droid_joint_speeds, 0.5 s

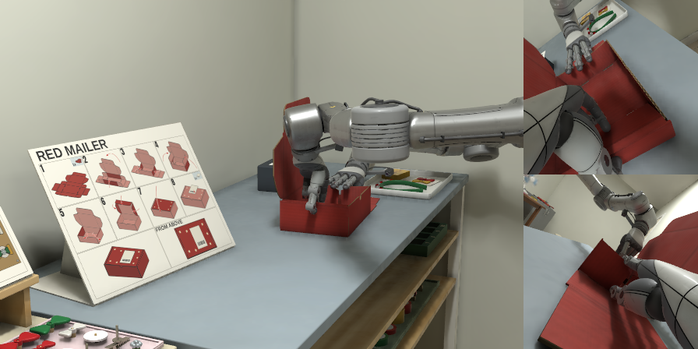R joints 35 55 -33 93 126 -57 -70, 612 -192 746, 7 54 -84, 8 83 55, 59, tips 26 88 116, 35 158 101, 6 170 106, -25 162 97. L joints 77 48 -71 101 99 -62 -24, 628 75 809, -1 16 -99, -2 99 16, 23, tips 15 -22 122, 18 -76 122, 7 -47 74, -11 -44 65. Torso joints 569. Camera 222 1728 1259, 30 -93 -21, -95 -31 0

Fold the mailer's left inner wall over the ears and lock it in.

[0.00, 0.00, 0.00, 0.01, 0.00, 0.00, 0.00, 0.57, 0.000, 0.000, 0.000, 0.005, -0.001, -0.001, 0.000, 0.000, 0.000, 0.000, 0.003, -0.005, 0.16, -0.20, -0.22, -0.08, -0.17, -0.31, 0.16, 0.93, 0.001, -0.012, -0.001, 0.001, 0.010, -0.002, 0.000, 0.000, -0.005, 0.000, 0.001, -0.002, 0.000]
